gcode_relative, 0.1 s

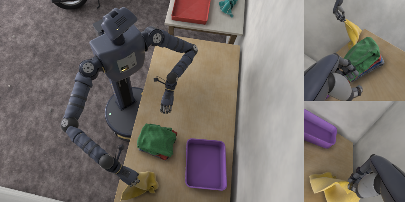R 694 -320 1008, 16 9 -98, 86 48 18, 0, tips 15 37 125, 21 49 125, 3 52 126, -13 47 122, -27 49 110. L 410 73 928, 16 -19 -97, -63 74 -25, 24, tips 15 -27 124, 21 -67 126, 4 -66 125, -13 -67 122, -27 -69 109. Base. Camera 945 -338 2382, -39 23 -89, 56 83 -2

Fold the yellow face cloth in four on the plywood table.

T1 G91 G1 X2.5 Y2.1 Z16.6 A0.4 B-1.2 C-0.5 S0.0
